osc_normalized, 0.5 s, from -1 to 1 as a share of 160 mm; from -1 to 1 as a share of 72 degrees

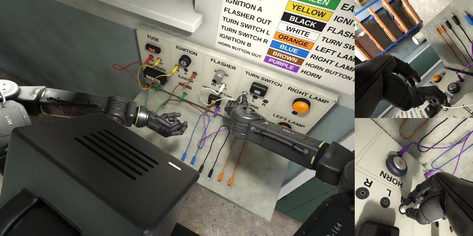R 623 -42 221, 99 14 -3, -7 32 -95, 2, tips 11 31 104, 20 44 105, 6 46 105, -8 36 47, -18 35 43. L 425 99 247, 87 -43 -24, 49 84 25, 21, tips 12 -22 104, 20 -56 106, 5 -56 105, -9 -33 56, -18 -33 50. Base. Camera 79 -82 868, 47 26 -84, 48 -88 -1

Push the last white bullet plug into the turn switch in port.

[-0.054, -0.001, -0.006, 0.000, 0.000, 0.000, 1.00, -0.003, -0.057, 0.024, 0.007, 0.046, 0.017, 0.001, 0.041, 0.015, 0.001, 0.004, 0.009, -0.002, 0.000, 0.012, 0.006, 0.000, -0.003, 0.000, 0.000, 0.000, 0.46, 0.000, 0.000, 0.000, 0.000, 0.000, 0.000, 0.000, 0.000, 0.000, 0.000, 0.000, 0.000, 0.000, 0.000, 0.000, 0.000, 0.000, 0.000]
